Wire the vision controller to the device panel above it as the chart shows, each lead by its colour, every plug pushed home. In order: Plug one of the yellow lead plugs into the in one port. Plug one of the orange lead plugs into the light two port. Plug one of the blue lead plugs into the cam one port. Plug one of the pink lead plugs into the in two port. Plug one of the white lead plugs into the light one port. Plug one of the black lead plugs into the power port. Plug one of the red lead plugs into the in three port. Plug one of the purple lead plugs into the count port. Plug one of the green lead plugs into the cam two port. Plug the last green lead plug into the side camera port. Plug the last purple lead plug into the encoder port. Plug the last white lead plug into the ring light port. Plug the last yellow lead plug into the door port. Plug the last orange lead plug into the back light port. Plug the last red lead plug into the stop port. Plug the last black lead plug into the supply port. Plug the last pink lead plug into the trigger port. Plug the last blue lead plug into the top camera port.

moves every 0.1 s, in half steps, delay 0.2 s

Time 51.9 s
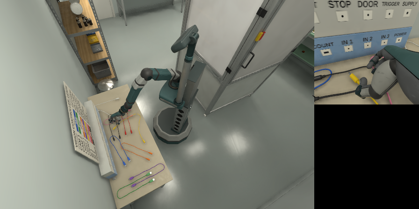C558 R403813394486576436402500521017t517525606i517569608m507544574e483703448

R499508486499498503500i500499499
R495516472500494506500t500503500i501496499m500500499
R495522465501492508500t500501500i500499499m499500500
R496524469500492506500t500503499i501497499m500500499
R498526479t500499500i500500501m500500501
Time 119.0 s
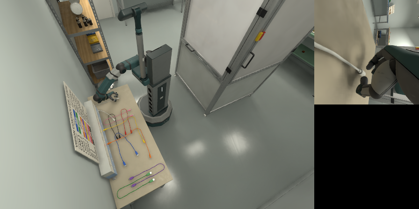C558 R398820473567574495514495599011t517528606i518565607m507543573e420737499

R500506500t500499500
hold
hold
Rt501505500i501496500
hold
Ri500495500
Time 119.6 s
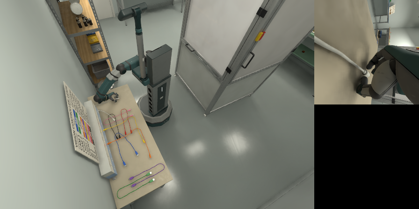C558 R398821473567574495514495599011t517528606i518566607m507543574e420738499

Ri500496500
Ri500496500
Rt500502500i500495500
Ri500498500
Rt500500499i500499499m500500499
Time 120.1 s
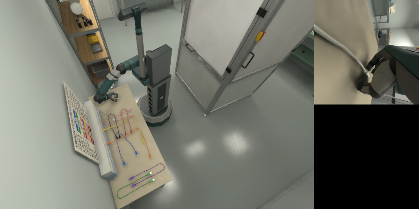C558 R398821473567574495514495599004t517533606i518559608m507543574e420738499

Rt501501499i501498498m500500497
Rt500500499i500499499
Rt500502500i500498500m500500497
Rm500500497
Ri500498499m500500497
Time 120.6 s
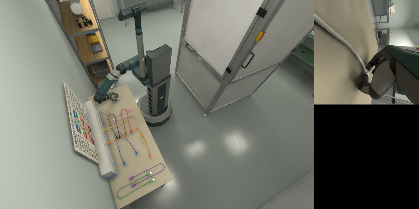C558 R398821473567574495514495599003t517533606i518559608m507543571e420738499

Ri501497499
hold
R500494500t501504499i501496498m500500498
R500484500t501504498i501495497m500500497
R501474502t501505498m500500497
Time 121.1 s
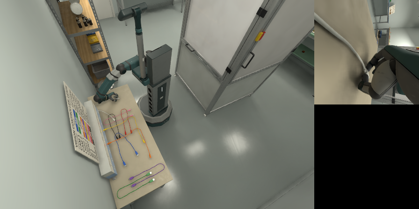C558 R398821473567574495514495599002t517534606i519558608m507544568e420738499

R501470502m500500497
R500476500i500495498m500501498
R500488500m500501498
hold
hold
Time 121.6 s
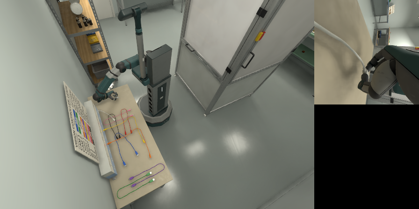C558 R398815473567574495514495599002t518534606i518558608m507544564e420733499

R500490500
R500482500
R500474500497500499500
R500470500496498500500
R500464500493496499500
R499462503489494500500
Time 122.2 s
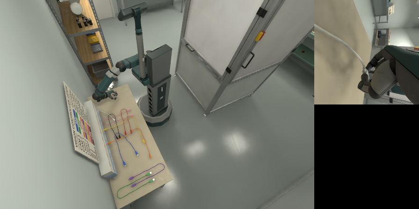C558 R398811473567574494513496599002t518534606i518558608m507545563e421728500

R499464503483492500500
R498468501478488500500
R497472499474486500500
R497474499472484500500
R498474501473482502500
